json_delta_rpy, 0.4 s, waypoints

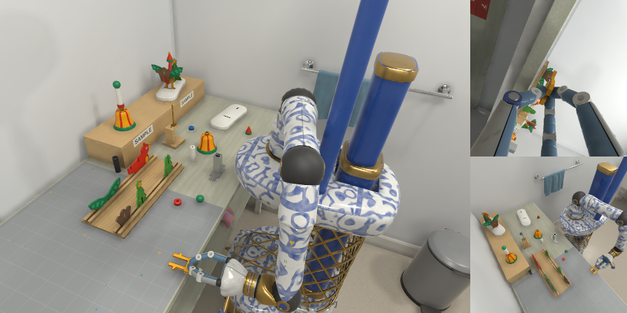R 198 448 34, 100 1 -9, 9 1 100, 2, tips 0 -12 147, 7 5 145, -5 5 146. Base. Camera -36 857 766, 25 -75 -61, -93 -36 6

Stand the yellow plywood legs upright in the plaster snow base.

{"arm": {"position": {"x": 10.6, "y": 0.0, "z": 97.9}, "rotation": {"roll": -0.6, "pitch": 26.1, "yaw": -0.3}, "grip": 0.00, "thumb": {"thumb_x": 0.0, "thumb_y": 10.0, "thumb_z": -5.1}, "index": {"index_x": -8.1, "index_y": -5.8, "index_z": -4.8}, "middle": {"middle_x": 8.0, "middle_y": -7.0, "middle_z": -5.0}}, "base": {"forward": 0.0, "left": 0.1, "turn_left": 0.0}}
